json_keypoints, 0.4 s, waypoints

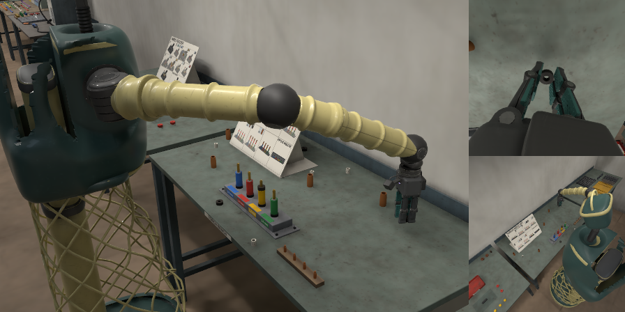R 855 -628 76, 0 0 -100, -35 -94 0, 24. Base. Camera -130 -1696 957, 33 84 -43, 92 -39 -5
{"arm": {"points": [855.2, -628.0, 196.2, 863.0, -607.5, 76.3, 847.8, -648.5, 76.2]}, "base": [0.0, 0.0, 0.000]}

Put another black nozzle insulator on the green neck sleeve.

{"arm": {"points": [836.8, -612.9, 285.8, 841.5, -595.9, 165.8, 832.2, -630.0, 165.8]}, "base": [0.1, 0.0, 0.000]}
